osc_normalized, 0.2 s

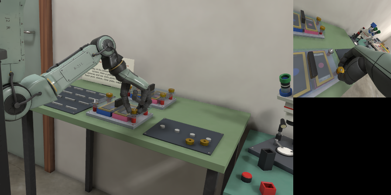R 435 -220 65, 1 -2 -100, 51 -86 2, 19, tips 15 36 148, 31 74 149, 8 75 149, -13 52 67. Camera -491 -542 431, 91 27 -31, 31 -95 8

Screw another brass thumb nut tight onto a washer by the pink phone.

[-0.003, -0.004, 0.003, -0.002, -0.003, -0.104, 0.93, 0.009, -0.001, 0.001, 0.000, 0.000, 0.000, 0.000, 0.000, 0.000, 0.000, 0.000, 0.000]
